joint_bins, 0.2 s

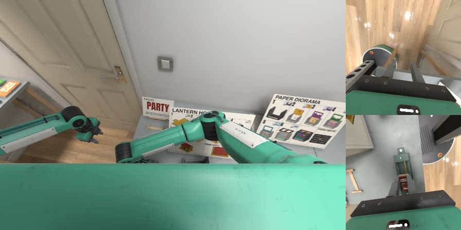R joints 50 -10 -107 89 -130 93 28, 286 160 74, 6 -17 -98, -98 17 -9, 21. L joints 27 74 -60 118 61 -71 -56, 397 403 143, -1 0 -100, 98 -18 -1, 42. Torso joints 856. Base. Head 0 58. Camera 123 4 812, 53 0 -85, 0 -100 0

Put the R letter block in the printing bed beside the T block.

127 127 127 125 128 126 127 27 128 128 128 128 128 128 128 97 128 128 128 128 128 128
